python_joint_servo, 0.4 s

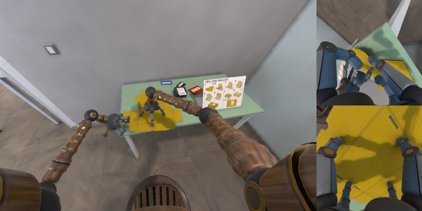R joints 18 57 -81 80 56 -92 58, 696 17 18, 0 0 -100, 100 1 0, 195, tips 0 -109 179, 109 0 179, 0 109 179, -109 0 180. L joints 85 39 -93 107 76 -79 -61, 582 227 39, 13 -66 -74, -13 73 -67, 21, tips 0 6 182, 34 0 132, 0 -34 132, -34 0 132. Torso joints 375. Base. Camera 109 -1 817, 66 -4 -75, -6 -100 0
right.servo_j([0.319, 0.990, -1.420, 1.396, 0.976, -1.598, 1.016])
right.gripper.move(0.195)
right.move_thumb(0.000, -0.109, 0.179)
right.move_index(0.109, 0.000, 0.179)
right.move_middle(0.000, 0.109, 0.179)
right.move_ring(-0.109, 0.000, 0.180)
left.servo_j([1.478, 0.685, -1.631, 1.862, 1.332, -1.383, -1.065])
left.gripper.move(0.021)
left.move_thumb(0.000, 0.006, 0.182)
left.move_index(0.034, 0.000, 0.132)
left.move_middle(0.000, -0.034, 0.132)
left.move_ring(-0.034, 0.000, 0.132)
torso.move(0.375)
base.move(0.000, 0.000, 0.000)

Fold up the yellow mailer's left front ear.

right.servo_j([0.317, 0.976, -1.433, 1.377, 0.961, -1.573, 1.009])
right.gripper.move(0.184)
right.move_thumb(0.000, -0.102, 0.181)
right.move_index(0.104, 0.001, 0.181)
right.move_middle(0.002, 0.104, 0.181)
right.move_ring(-0.103, 0.002, 0.182)
left.servo_j([1.447, 0.684, -1.612, 1.906, 1.334, -1.390, -1.004])
left.gripper.move(0.009)
left.move_thumb(0.000, -0.005, 0.176)
torso.move(0.373)
base.move(0.000, 0.000, -0.001)
